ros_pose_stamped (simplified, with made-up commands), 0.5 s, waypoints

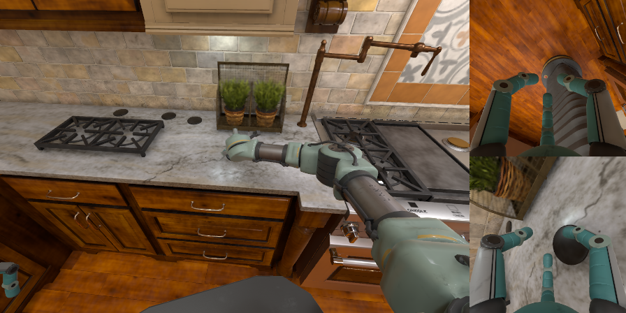R 758 -188 59, 81 -14 -57, -56 9 -82, 56, tips 0 -36 146, 31 18 147, -31 18 146. L 297 387 138, 1 0 -100, 86 -50 0, 36, tips 0 26 147, 22 -13 146, -22 -13 146. Base. Head -14 41. Camera 107 -19 586, 73 -19 -66, -25 -97 0
right_pose: {position: {x: 0.7583, y: -0.1876, z: 0.0591}, orientation: {x: -0.573, y: 0.677, z: -0.353, w: 0.298}}
right_gripper: {position: 0.0560}
right_thumb: {thumb_x: 0.0000, thumb_y: -0.0360, thumb_z: 0.1465}
right_index: {index_x: 0.0312, index_y: 0.0179, index_z: 0.1466}
right_middle: {middle_x: -0.0311, middle_y: 0.0182, middle_z: 0.1464}
left_pose: {position: {x: 0.2971, y: 0.3867, z: 0.1384}, orientation: {x: 0.867, y: 0.499, z: 0.004, w: 0.000}}
left_gripper: {position: 0.0357}
left_thumb: {thumb_x: 0.0000, thumb_y: 0.0262, thumb_z: 0.1466}
left_index: {index_x: 0.0220, index_y: -0.0129, index_z: 0.1464}
left_middle: {middle_x: -0.0221, middle_y: -0.0132, middle_z: 0.1463}
base: {forward: 0.0000, left: 0.0000, turn_left: 0.000}
head: {pan: -0.249, tilt: 0.721}

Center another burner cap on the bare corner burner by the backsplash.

right_pose: {position: {x: 0.7990, y: -0.1934, z: 0.0241}, orientation: {x: -0.573, y: 0.676, z: -0.354, w: 0.299}}
right_thumb: {thumb_x: 0.0000, thumb_y: -0.0361, thumb_z: 0.1464}
right_index: {index_x: 0.0313, index_y: 0.0179, index_z: 0.1465}
right_middle: {middle_x: -0.0313, middle_y: 0.0182, middle_z: 0.1464}
left_pose: {position: {x: 0.2974, y: 0.3868, z: 0.1382}, orientation: {x: 0.867, y: 0.499, z: 0.003, w: 0.000}}
left_gripper: {position: 0.0359}
left_thumb: {thumb_x: 0.0000, thumb_y: 0.0265, thumb_z: 0.1467}
left_index: {index_x: 0.0223, index_y: -0.0132, index_z: 0.1465}
left_middle: {middle_x: -0.0223, middle_y: -0.0135, middle_z: 0.1464}
base: {forward: 0.0001, left: -0.0001, turn_left: 0.000}
